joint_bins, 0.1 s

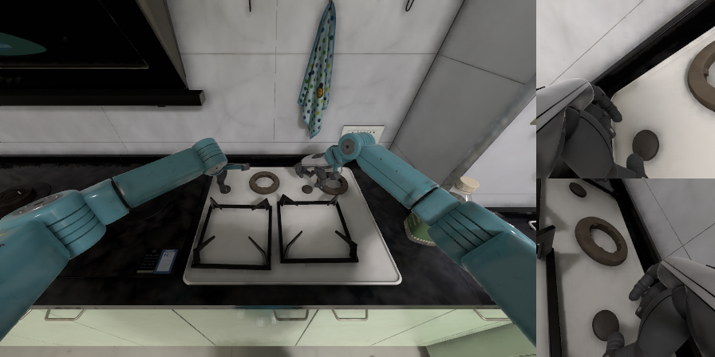R joints 70 23 -55 60 68 -59 -21, 660 -140 41, 0 0 -100, 70 71 1, 30, tips 16 16 107, 16 78 108, 6 44 74. L joints 76 23 -75 75 33 -74 69, 657 156 40, 0 1 -100, -96 -26 0, 30, tips 16 -16 107, 16 -78 107, 6 -44 75. Torso joints 258. Base. Head 0 43. Camera 171 0 517, 73 0 -68, 0 -100 0

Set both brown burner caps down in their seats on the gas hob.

126 126 128 123 128 130 127 81 128 128 128 128 128 128 128 128 128 126 126 127 124 126 132 128 81 128 128 128 128 128 128 128 128 128 128 128 128 128 128 128
